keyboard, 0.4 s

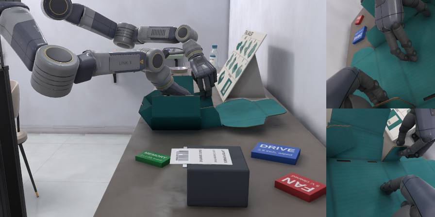R 31 326 1098, 0 100 5, 73 -4 69, 96, tips 16 -11 122, 23 106 124, 8 106 126, -10 40 66, -22 39 60. L 144 282 1221, 24 97 5, -19 0 98, 0, tips 15 -39 123, 24 -52 124, 6 -55 124, -10 -42 57, -22 -41 51. Base. Camera 342, 0 26 97, 100 1 0

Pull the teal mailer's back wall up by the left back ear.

R> middle -1 0 -1 L> a34 r4 s9 k1 q2 j4
